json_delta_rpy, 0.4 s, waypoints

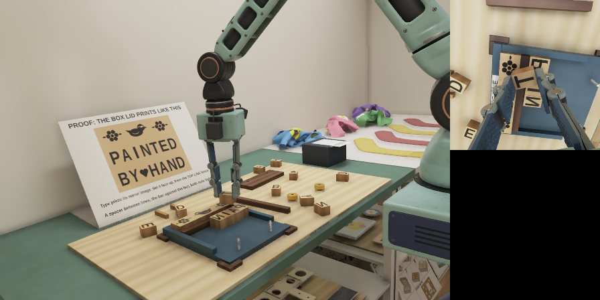R 475 145 93, 0 0 -100, -92 -39 0, 33. Base. Camera -134 728 379, 70 -68 -22, -71 -70 -8

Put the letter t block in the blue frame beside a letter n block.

{"arm": {"position": {"x": -22.4, "y": 77.9, "z": -4.5}, "rotation": {"roll": 0.2, "pitch": 0.1, "yaw": -21.6}, "grip": 0.20}, "base": {"forward": -0.2, "left": 0.1, "turn_left": 0.0}}
